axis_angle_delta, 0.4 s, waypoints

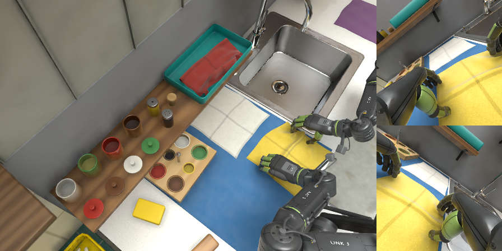R 387 -90 24, 23 11 -97, 97 -1 23, 59, tips 15 7 124, 21 81 125, 4 81 125, -12 81 122, -28 83 110. L 406 92 24, 22 -10 -97, -97 1 -23, 61, tips 15 -2 124, 21 -77 125, 4 -79 125, -12 -78 122, -27 -80 109. Base. Camera 428 584 1038, 29 -38 -88, -79 -61 0

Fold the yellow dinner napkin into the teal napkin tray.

right position: 0.6 -0.2 -0.4; rotation: -0.35 -0.93 0.05 1.1; gripper: 4.4; thumb: 0.2 1.6 -0.1; index: 0.0 -0.7 0.0; middle: 0.0 -0.3 -0.1; ring: 0.0 -0.6 0.0; little: 0.0 -0.7 0.0
left position: 0.8 0.0 -0.5; rotation: 0.10 -0.97 0.22 1.3; gripper: 1.2; thumb: 0.3 -4.1 -0.6; index: -0.1 1.8 -0.4; middle: 0.0 1.0 -0.2; ring: 0.0 0.5 0.0; little: 0.0 0.5 0.0
base: 0.0 0.0 0.0
